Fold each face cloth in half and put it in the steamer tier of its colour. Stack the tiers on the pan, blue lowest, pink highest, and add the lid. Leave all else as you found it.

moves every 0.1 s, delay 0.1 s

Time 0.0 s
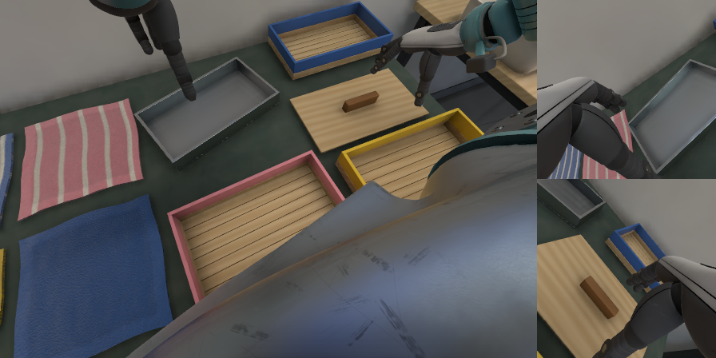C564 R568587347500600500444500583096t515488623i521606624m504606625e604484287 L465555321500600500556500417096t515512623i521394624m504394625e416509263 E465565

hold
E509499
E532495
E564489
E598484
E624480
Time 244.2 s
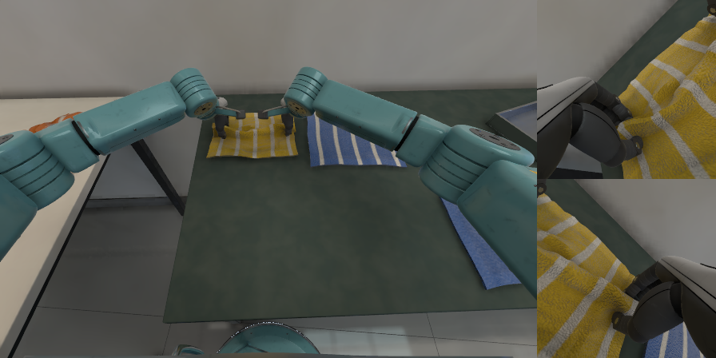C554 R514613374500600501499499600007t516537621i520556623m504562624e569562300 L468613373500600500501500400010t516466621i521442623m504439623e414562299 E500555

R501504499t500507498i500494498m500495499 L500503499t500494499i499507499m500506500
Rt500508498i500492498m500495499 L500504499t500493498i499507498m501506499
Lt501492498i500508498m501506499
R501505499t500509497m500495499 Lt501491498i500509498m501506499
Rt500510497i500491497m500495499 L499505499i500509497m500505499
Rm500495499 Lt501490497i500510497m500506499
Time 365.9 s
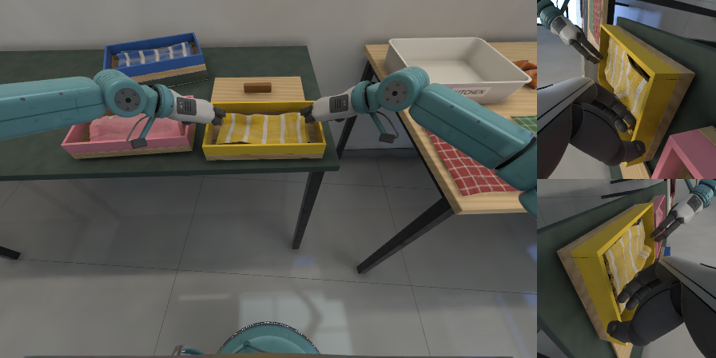C554 R534601371499577564400500499028t515525624i522568625m504568625e601564286 L460601370499577564400500499024t515473624i521434626m504433626e391542290 E500555

R500506499 L500506500501499500500
R500506500 L500506500
R500506500 L500505500500500500500
R500506500 L500505500
R500506500 L500506500
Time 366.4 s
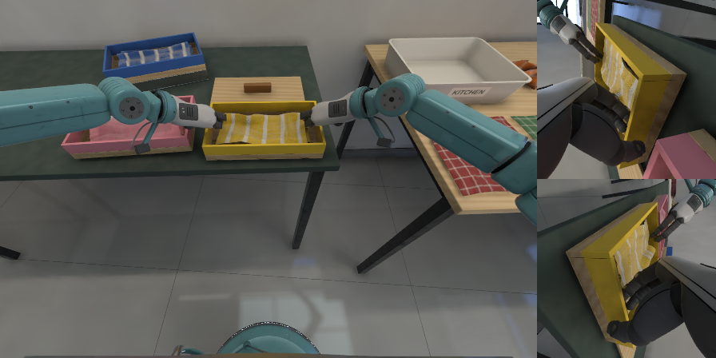C554 R534604371500577564400500499028t515525624i522568625m504568625e601565285 L460604370499577564400500498024t515473624i521434626m504433626e391543290 E500555

R500505500 L500506499
R500505499 L500505499
L500503500
hold
hold
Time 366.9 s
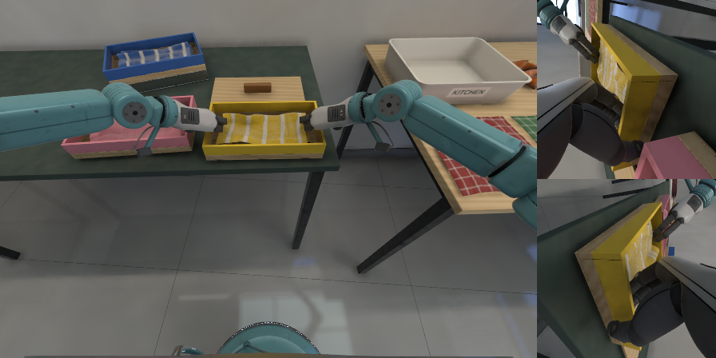C554 R534606371499577564400500499028t515525624i522568625m504568625e600566285 L460607370499577564400500498024t515473624i521434626m504433626e391545290 E500555

Ri500499500 Li500501500m500501500
Rt500505500i500495500m500495500 Lt500496500i500506500m500506500
hold
Ri500495500 Li500506500m500506500
Rt500504500i500495500m500495500 Lt500496500i500506499m500506499
Rt500503500i500495500m500495500 Li500506500m500506500
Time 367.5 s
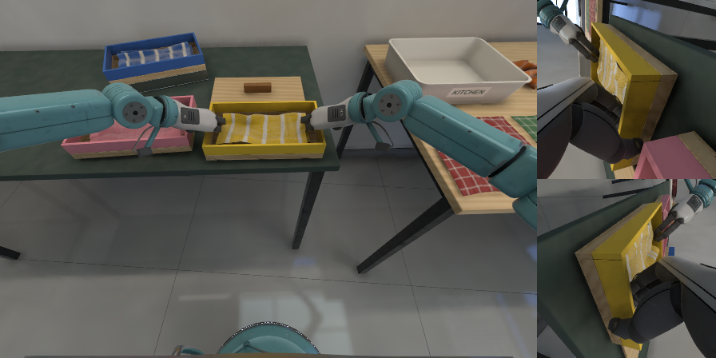C554 R534606371500577564400500499017t515530624i522562626m504563625e600566285 L460606370499577564400500498013t515469624i521441626m504441626e391545290 E500555

Rt500503500i500495500 Lt500496500i500506500m500506500
Rt500503500i500494500m500495500 Lt500496500i500505500m500505500
Rt500504500i500494500m500495500 Lt500496500i500501499m500500499
Rt500504500i500494500m500495500 Lt500496500m500499499
Rt500504500i499499499m500495500 Lt500495498i500506498m500504498
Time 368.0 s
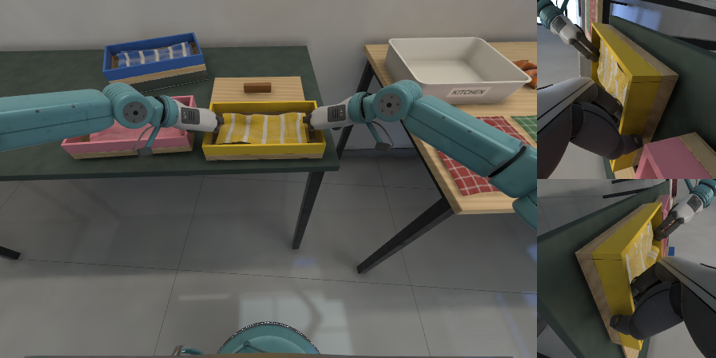C554 R534606371499577564400500499005t515535624i522555626m504556625e600566285 L460606370499577564400500498005t515464624i521444625m504444625e391545290 E500555

Rt500502500m500500499 Lt501487495i499513496m500508497
Rt501509497i499491497m500497498 Lt502479491i499519493m501512496
Rt502518493i499484494m500494496 Lt503477490i498519492m501511495
Rt503524490i499480492m500491496
Lt502476490
